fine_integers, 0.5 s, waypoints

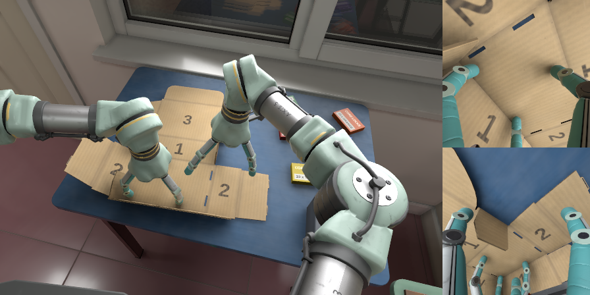R 571 -193 55, -8 13 -99, -98 -17 6, 142, tips 0 -80 148, 71 41 147, -86 49 137. L 498 -38 16, 1 0 -100, 100 -5 1, 121, tips 0 66 146, 61 -35 145, -61 -35 145. Base. Camera 194 -214 620, 58 4 -81, 10 -99 2
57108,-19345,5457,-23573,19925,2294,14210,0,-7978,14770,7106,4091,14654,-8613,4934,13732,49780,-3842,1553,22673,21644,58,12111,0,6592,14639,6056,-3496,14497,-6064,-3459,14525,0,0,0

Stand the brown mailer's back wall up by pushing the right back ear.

57082,-18665,5166,-22879,20817,2260,14210,0,-8012,14755,7042,4040,14701,-8635,4937,13719,49602,-3577,-660,22728,21629,66,10606,0,6664,14678,5684,-3275,14630,-5722,-3258,14648,0,4,1
